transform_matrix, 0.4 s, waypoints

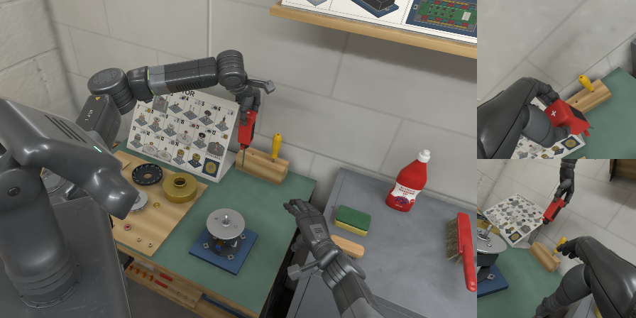R 515 163 152, 5 65 -76, 17 75 64, 96, tips 15 -12 123, 21 106 124, 4 106 125, -13 107 122, -28 104 102. L 520 473 314, 0 2 -100, -80 -60 -1, 36, tips 17 -18 124, 23 -70 125, 7 -68 125, -10 -43 55, -22 -42 50. Base. Camera 94 -280 868, 36 67 -64, 90 -42 7
right matrix: -0.984 0.174 0.050 0.515 0.165 0.745 0.646 0.163 0.075 0.644 -0.761 0.152; gripper: 0.096; thumb: 0.015 -0.012 0.123; index: 0.021 0.106 0.124; middle: 0.004 0.106 0.125; ring: -0.013 0.107 0.122; little: -0.028 0.104 0.102
left matrix: 0.601 -0.799 0.001 0.520 -0.799 -0.601 0.018 0.473 -0.014 -0.012 -1.000 0.314; gripper: 0.036; thumb: 0.017 -0.018 0.124; index: 0.023 -0.070 0.125; middle: 0.007 -0.068 0.125; ring: -0.010 -0.043 0.055; little: -0.022 -0.042 0.050
base: 0.000 0.000 0.000

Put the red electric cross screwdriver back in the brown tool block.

right matrix: -0.984 0.174 0.050 0.516 0.164 0.745 0.647 0.163 0.075 0.644 -0.761 0.152
left matrix: 0.581 -0.814 0.002 0.595 -0.813 -0.581 0.017 0.546 -0.012 -0.011 -1.000 0.301; gripper: 0.020; thumb: 0.019 -0.060 0.108; index: 0.021 -0.049 0.119; middle: 0.006 -0.047 0.115
